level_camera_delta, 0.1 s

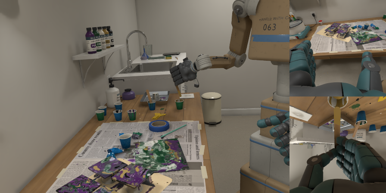R 172 351 1600, -54 43 73, -80 1 -60, 0, tips 0 -11 180, 43 6 183, 14 6 183, -14 6 183, -43 6 183. L 349 337 674, -90 42 10, 15 9 98, 156, tips 0 97 180, 43 -93 183, 14 -93 183, -14 -93 183, -43 -93 183. Camera 1323, -2 28 96, 100 9 0

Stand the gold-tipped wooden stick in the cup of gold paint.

R493515509500500500501t500517492i500493497m500493497r500493497l500493497 L500500500500500500500
